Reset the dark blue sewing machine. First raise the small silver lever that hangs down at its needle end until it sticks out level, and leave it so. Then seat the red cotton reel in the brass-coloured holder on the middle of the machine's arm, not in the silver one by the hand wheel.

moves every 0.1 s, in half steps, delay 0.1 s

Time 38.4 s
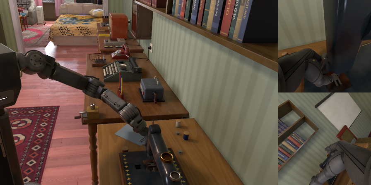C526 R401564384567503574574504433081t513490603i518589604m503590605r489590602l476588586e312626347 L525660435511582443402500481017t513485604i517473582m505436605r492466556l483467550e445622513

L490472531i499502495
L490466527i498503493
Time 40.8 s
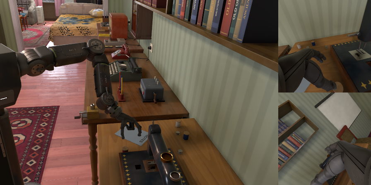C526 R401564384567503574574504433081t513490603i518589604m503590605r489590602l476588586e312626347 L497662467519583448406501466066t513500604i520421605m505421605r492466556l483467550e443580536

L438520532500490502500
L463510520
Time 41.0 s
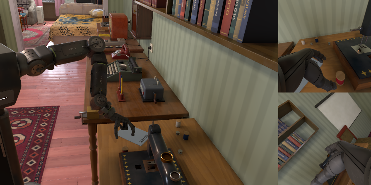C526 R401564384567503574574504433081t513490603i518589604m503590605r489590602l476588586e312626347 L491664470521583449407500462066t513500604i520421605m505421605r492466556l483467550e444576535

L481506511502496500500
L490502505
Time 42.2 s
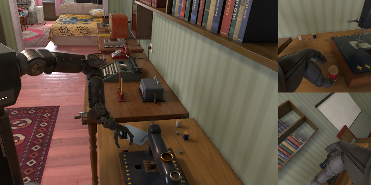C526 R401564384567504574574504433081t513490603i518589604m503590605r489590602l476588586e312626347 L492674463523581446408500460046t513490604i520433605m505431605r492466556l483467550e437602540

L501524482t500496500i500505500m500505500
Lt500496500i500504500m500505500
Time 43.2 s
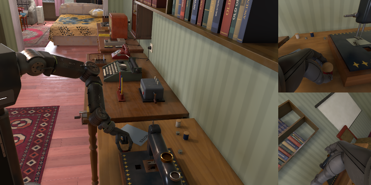C526 R401564384567503574574504433081t513490603i518589604m503590605r489590602l476588586e312626347 L493678459523581446408500460023t513480605i520444605m505444605r492466556l483467550e435612538

Lt500499500i500501500m501500500
Lt500491498i499505499m500501499r500500499l500500499
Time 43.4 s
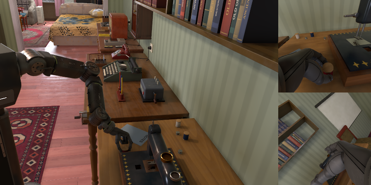C526 R401564384567503574574504433081t513490603i518589604m503590605r489590602l476588586e312626347 L493678459523581446408500460025t513482605i520443605m505446605r492466556l483467550e435612538

Lt501485497i499507499m500503499r500500497l500500498
Lt501488498i499505499
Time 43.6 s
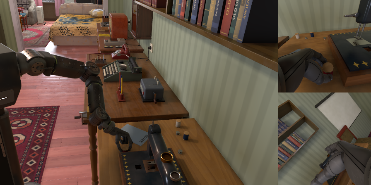C526 R401564384567503574574504433081t513490603i518589604m503590605r489590602l476588586e312626347 L493678459523581446408500460022t512480604i520444605m506445605r492466555l483467550e435612538

L496486498t501488497i499507498m500505498l501500498
L498464492m499506497r500500498l501500498
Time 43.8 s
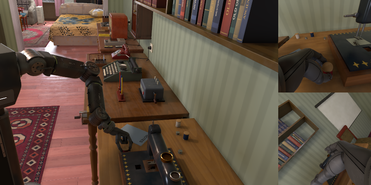C526 R401564384567503574574504433081t513490603i518589604m503590605r489590602l476588586e312626347 L493678459523581446408500460021t513478604i520444606m506445605r492466553l482467548e435612538

L499432486r500500498
L497402480498502500500r500500498l500500498
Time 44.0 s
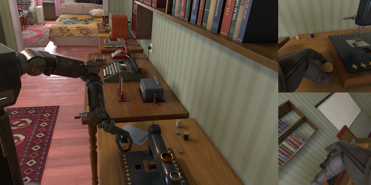C526 R401564384567503574574504433081t513490603i518589604m503590605r489590602l476588586e312626347 L493675459523581446408500460021t512479604i520445605m505446605r492466552l483467547e435611538

L493378482498504500500t502487497r500500498l500500498
L483366487498508500500t502486496i499507498r500500498
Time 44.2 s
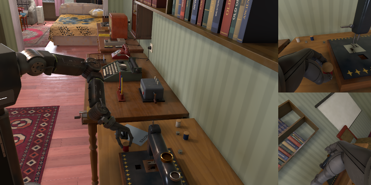C526 R401564384567503574574504433081t513490603i518589604m503590605r489590602l476588586e312626347 L494667457523581446408500461021t512479604i520445605m505446604r492467551l483467546e437606539

L472362492498512500500t502484496i499508498m500506498r500500498l500500498e535308486
L462362498498518500500r500499498e518278473
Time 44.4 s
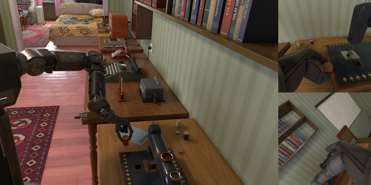C526 R401564384567503574574504433081t513490603i518589604m503590605r489590602l476588586e312626347 L493656456522580445407500462021t513479604i520445605m505446604r492467550l483467545e440597539

L464364492498520500500l500499499e493314480
L474370474498520500500e481368487
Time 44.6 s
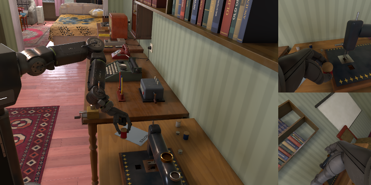C526 R401564384567503574574504433081t513490603i518589604m503590605r489590602l476588586e312626347 L490645455520580443406500467020t513478604i520445605m505446605r492466549l482467544e443579537

L489384447498520500500e493434482
L505402416498520500500i499509497r499499499l500499499e518476467
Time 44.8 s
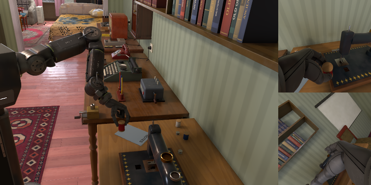C526 R401564384567503574574504433081t513490603i518589604m503590605r489590602l476588586e312626347 L488635453517580442404500472020t513478604i520445605m505446605r492466548l482466544e441565536

L519420395498518500500e538484442
L527430383496518500500e545466413
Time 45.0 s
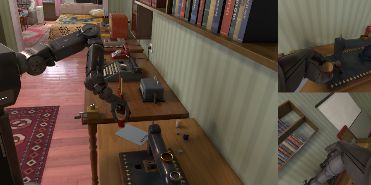C526 R400564384567503574574504433081t513490603i518589604m503590605r489590602l476588586e312626347 L489627446514580441403500477020t513478604i520445605m505446605r492465548l482466543e441561534

L532436378496516498500e543444390
L536440374494516498500t501484496r500499499l500499500e536434376
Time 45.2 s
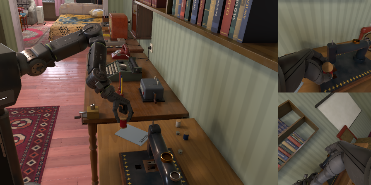C526 R401564384567504574574504433081t513490603i518589604m503590605r489590602l476588586e312626347 L492622438511579440402500481020t513478604i520445605m505446605r491465548l482466543e444559529

L544444374494516498500
L556450377494514500500
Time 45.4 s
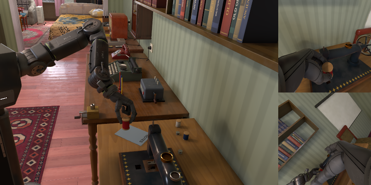C526 R401564384567503574574504433081t513490603i518589604m503590605r489590602l476588586e312626347 L495617428509579439401500485020t512478604i520445605m505446605r491464547l482465543e446553520

L569456384494512500500
L583464393494508498500e528498377
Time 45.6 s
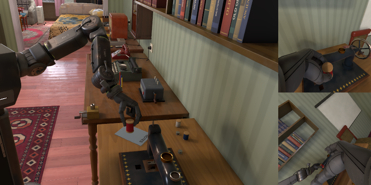C526 R401564384567503574574504433081t513490603i518589604m503590605r489590602l476588586e312626347 L500613418507578438401500489020t512478604i520445605m505446605r491464547l482465543e448548510

L596474404492506498500e531520384
L603482416e535546392
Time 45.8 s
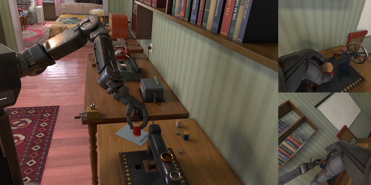C526 R401564384567503574574504433081t513490603i518589604m503590605r489590602l476588586e312626347 L506610409505577437400500492020t512478604i520445605m505446605r491464547l482465543e449546501

L607492428492500498500e533558394
L600504436492500496500
